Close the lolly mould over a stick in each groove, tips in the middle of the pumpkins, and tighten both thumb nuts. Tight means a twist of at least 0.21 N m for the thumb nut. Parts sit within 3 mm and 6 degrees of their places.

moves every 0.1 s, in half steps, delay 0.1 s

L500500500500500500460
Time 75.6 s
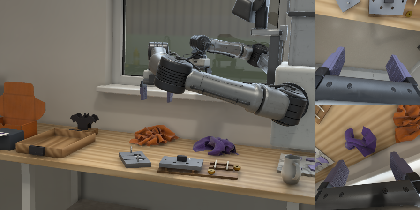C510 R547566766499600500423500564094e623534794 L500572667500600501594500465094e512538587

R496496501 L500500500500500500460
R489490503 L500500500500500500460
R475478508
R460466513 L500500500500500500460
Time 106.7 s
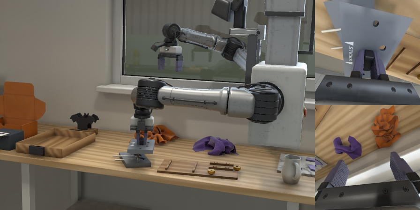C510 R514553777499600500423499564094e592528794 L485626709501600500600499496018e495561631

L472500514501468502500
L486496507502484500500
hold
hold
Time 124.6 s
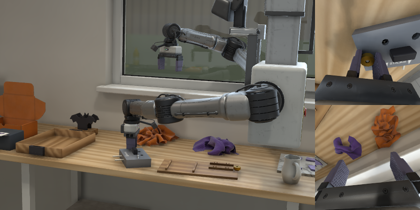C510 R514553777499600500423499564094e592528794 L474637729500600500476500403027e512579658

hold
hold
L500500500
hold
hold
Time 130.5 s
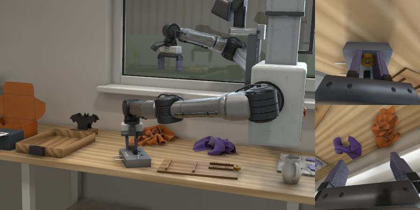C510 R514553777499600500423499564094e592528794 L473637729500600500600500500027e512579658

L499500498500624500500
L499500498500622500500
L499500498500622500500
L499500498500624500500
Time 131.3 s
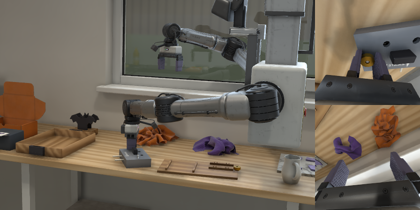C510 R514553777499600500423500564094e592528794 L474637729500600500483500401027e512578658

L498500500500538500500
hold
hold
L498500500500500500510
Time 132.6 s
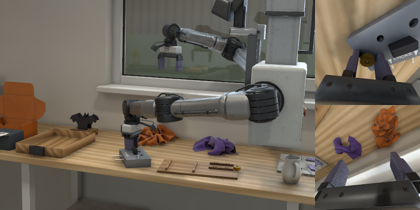C510 R514553777499600500423499564094e592528794 L473638729500600500466500406037e512578658

L500500500500380500500e502512499
L500500500500378500500
L500500500500378500500
L500500500500378500500
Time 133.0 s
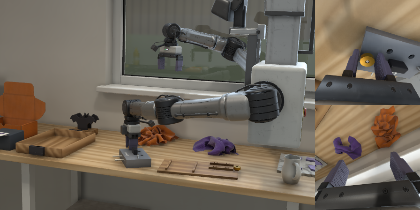C510 R514553777499600500423499564094e592528794 L473637729500600500535500406037e512580658

L500500500500378500500
L500500500500378500500
L500500500500378500500
L500500500500378500500
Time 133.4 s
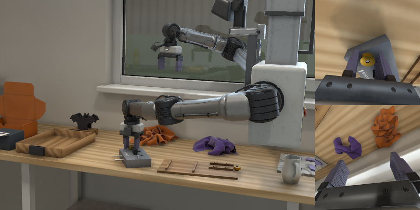C510 R514553777499600500423499564094e592528794 L473637729500600500597500476037e512580658

L500500500500378500500
L500500500500378500500
L500500500500380500500
L500500500500380500500
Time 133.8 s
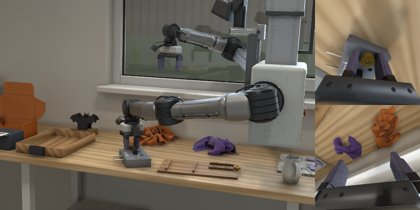C510 R514553777499600500423499564094e592528794 L473637729500600500582500558037e512580658

L500500500500378500500
L500500500500378500500
L500500500500378500500
L500500500500378500500
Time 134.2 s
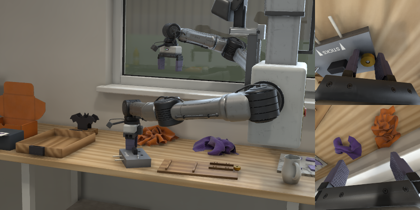C510 R514553777499600500423499564094e592528794 L473638729500600500510500600037e512581658

L500500500500378500500
L500500500500378500500
L500500500500382498500
L500500500500416498500
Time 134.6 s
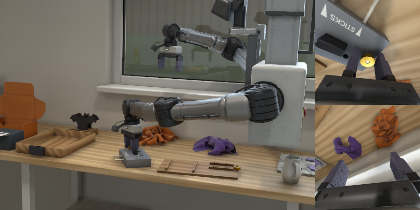C510 R514553777499600500423499564094e592528794 L473638729500600500440500580037e512581658

L500500500498462500500
hold
hold
L498500500500500500463
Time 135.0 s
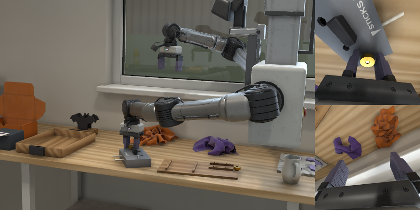C510 R514553777499600500423499564094e592528794 L473638729500600500409500542037e513581658

hold
hold
hold
hold
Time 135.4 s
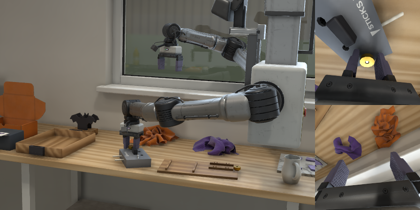C510 R514553777499600500423499564094e592528794 L473638729500600500409500542037e513581659

hold
L500500500500504500500
L500500500502540500500
L500500500502586500500
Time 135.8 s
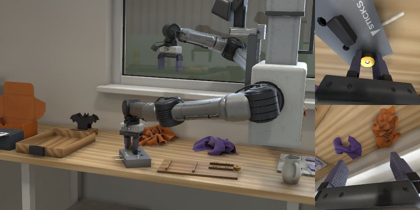C510 R514553777499600500423499564094e592528794 L473638729500600500410501543027e513581659

L500500500500614500500
L500500500500622500500
L500500500500624500500
L500500500502624500500
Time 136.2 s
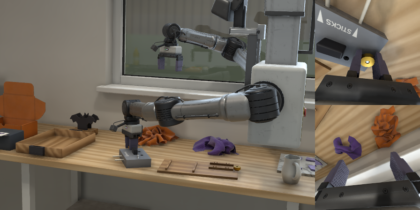C510 R514553777499600500423499564094e592528794 L473638729501600500449500586027e513581658

L500500500502624500500
L500500500502624500500
L500500500502624500500
L500500500502624500500
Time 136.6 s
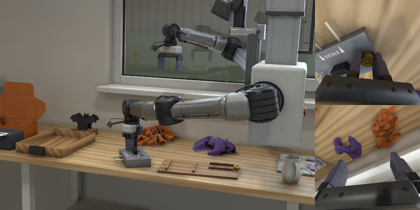C510 R514553777499600500423499564094e592528794 L473638729500600500543500590027e513580659

L500500498502624500500
L500500498502622500500
L500500498500622500500
L500500498500624500500
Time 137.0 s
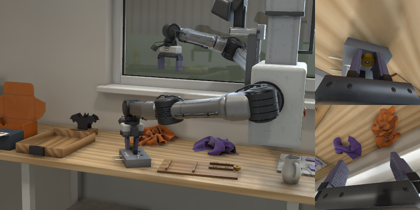C510 R514553777499600500423499564094e592528794 L473638729500600500597500526027e512580658

L500500498500624500500
L499500498500624500500
L499500498500624500500
L499500498500624500500
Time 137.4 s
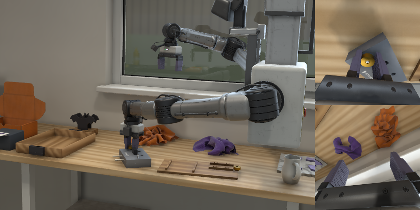C510 R514553777499600500423499564094e592528794 L474638729500600500582500443027e512579658

L498500500500622500500
L498500500500622500500
L498500500500624500500
L498500500500620500500
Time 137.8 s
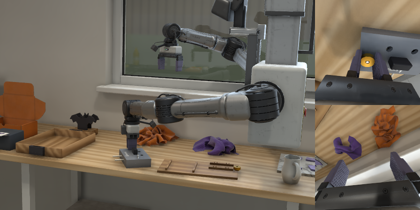C510 R514553777499600500423499564094e592528794 L474638729500600500520500402027e512579659

L498500500500584500500
L498500500500538500500
hold
hold
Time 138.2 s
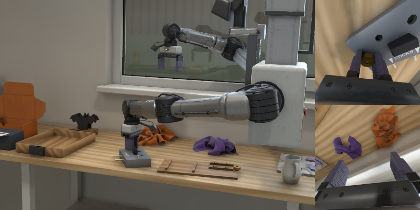C510 R514553777499600500423500564094e592528794 L474638729500600500452500412027e512579659

L498500500500500500510
hold
hold
hold
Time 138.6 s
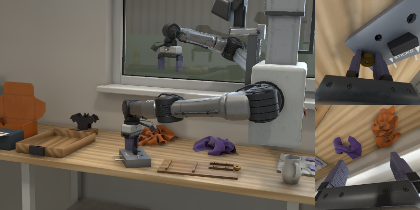C510 R514553777499600500423499564094e592528794 L473638729500600500451500413033e512579659

L502500500500496500500
L502500500500460500500
L500500500500416500500
L500500500500386500500
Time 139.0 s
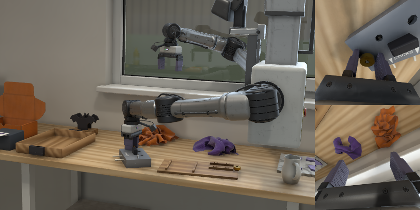C510 R514553777499600500423499564094e592528794 L473638729500600500460500408037e512579658

L500500500500380500500
L500500500500378500500
L500500500500378500500
L500500500500378500500
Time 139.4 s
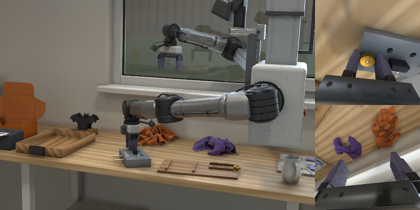C510 R514553777499600500423499564094e592528794 L473638729500600500529500404037e512579658

L500500500500378500500
L500500500500378500500
L500500500500378500500e500508498
L500500500500378500500
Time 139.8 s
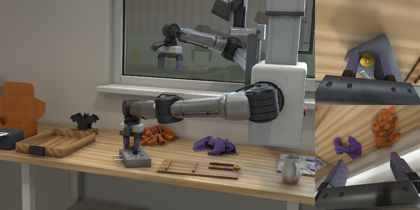C510 R514553777499600500423499564094e592528794 L473638729500600500592500460037e512579658

L500500500500378500500
L500500500500378500500
L500500500500378500500
L500500500500380500500
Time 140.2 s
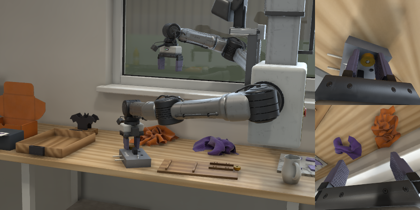C510 R514553777499600500423499564094e592528794 L473638729500600500585500553037e512580658

L500500500500380500500
L500500500500378500500
L500500500500378500500
L500500500500378500500
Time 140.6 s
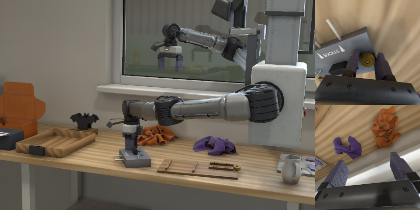C510 R514553777499600500423499564094e592528794 L473638729500600500516500599037e512580658

L500500500500378498500
L502500500500378498500
L500500500500382500500
L500500500500418500500
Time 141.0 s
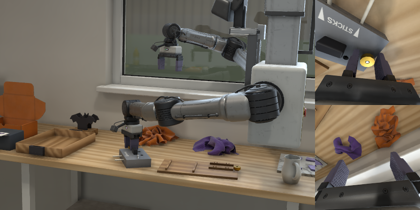C510 R514553777499600500423499564094e592528794 L473638729500600501444500583037e512581658

L500500500500462500500
hold
hold
L500500500500500500463
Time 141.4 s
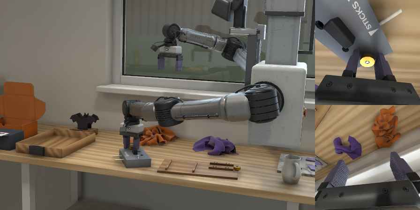C510 R514553777499600500423499564094e592528794 L473638729500600500412500548037e512581658

hold
hold
hold
hold
hold
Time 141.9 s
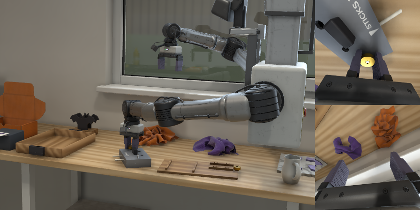C510 R514553777499600500423499564094e592528794 L473638729500600500412500548027e512581658

L500500500500504500500
L500500500500540500500
L500500500500586500500
L500500500500614500500
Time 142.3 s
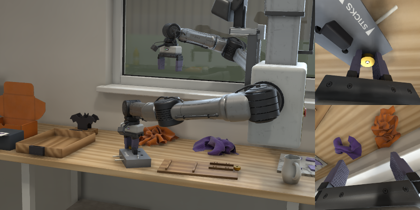C510 R514553777499600500423499564094e592528794 L473638729500600500417500556027e512581658

L500500500500622500500
L500500500500624500500
L500500500500624500500
L500500500500624500500
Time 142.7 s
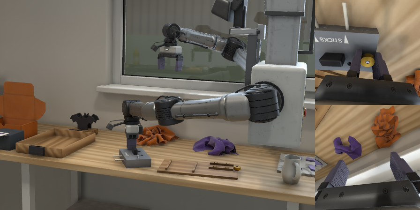C510 R514553777499600500423499564094e592528794 L473638729501600500496500600027e512580658

L500500500500624500500
L500500500502622500500
L500500500502622500500
L500500498502624500500
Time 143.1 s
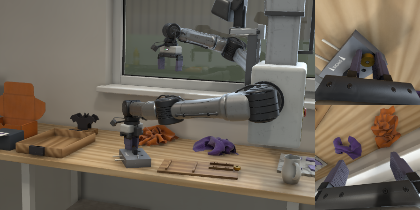C510 R514553777499600500423499564094e592528794 L473638729500600500566500575027e512580659

L500500498502624500500
L500500498500624500500
L500500500500624500500
L500500500500624500500
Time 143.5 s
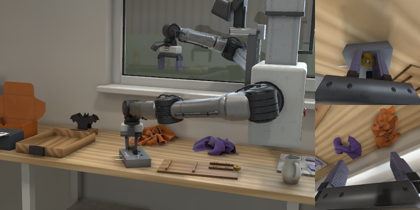C510 R514553777499600500423499564094e592528794 L473638729500600500599500487027e512579658

L499500498500624500500
L499500498500622500500
L499500498502622500500
L498500500502624500500
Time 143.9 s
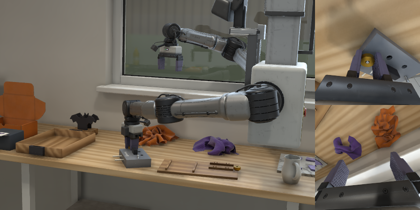C510 R514553777499600500423499564094e592528794 L474638729500600500563500422027e512579659

L498500500500624500500
L498500500500624500500
L498500500502620500500
L498500500502584500500
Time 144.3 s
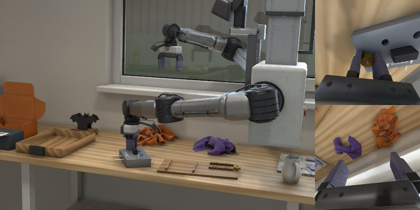C510 R514553777499600500423499564094e592528794 L474638729500600500471500404027e512579659

L498500500500538500500
L498500500500510500500
hold
L498500500500504500512
hold
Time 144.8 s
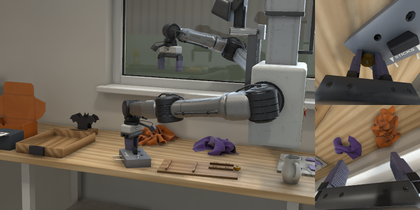C510 R514553777499600500423499564094e592528794 L474638729501600500447500415027e512579659

hold
hold
L500500500
L502500500500500500500
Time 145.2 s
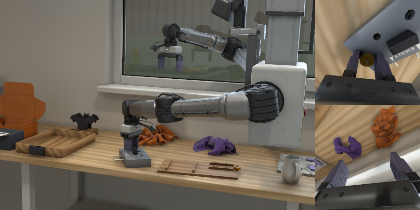C510 R514553777499600500423499564094e592528794 L473638729500600500447500415036e512579659

hold
hold
L500494500500500500505
L500484500
